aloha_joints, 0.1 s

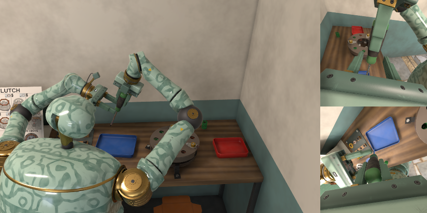R joints 131 28 -72 90 -99 116 37, 494 -49 301, 2 40 -92, -4 -92 -40, 29. L joints 99 34 -55 110 -88 67 147, 489 -24 269, 1 -91 -42, -100 0 0, 52. Torso joints 172. Base. Camera -514 -491 991, 81 22 -55, 27 -96 2
[1.735, 0.592, -0.966, 1.918, -1.540, 1.172, 2.559, 0.48, 2.278, 0.483, -1.259, 1.579, -1.725, 2.021, 0.654, 0.26, 0.172, 0.000, 0.000, 0.000]

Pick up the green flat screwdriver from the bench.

[1.738, 0.639, -0.934, 1.920, -1.498, 1.211, 2.517, 0.48, 2.419, 0.481, -1.461, 1.451, -1.840, 2.216, 0.737, 0.17, 0.172, 0.000, 0.000, 0.000]
